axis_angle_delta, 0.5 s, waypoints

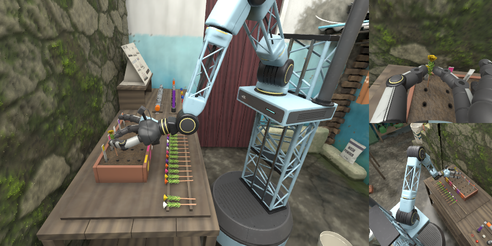R 846 110 178, 91 -28 -30, -27 -96 7, 9, tips 0 -18 176, 30 116 164, 0 15 178, -30 116 164. Camera 812 753 553, -31 -84 -44, -94 33 4

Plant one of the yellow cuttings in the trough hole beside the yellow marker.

position: 0.1 0.3 -1.4; rotation: 0.43 -0.90 0.00 0.6; gripper: 0.0; thumb: 0.0 0.2 -0.1; index: 0.0 0.1 0.0; middle: 0.0 -0.3 0.0; ring: 0.0 0.1 0.0
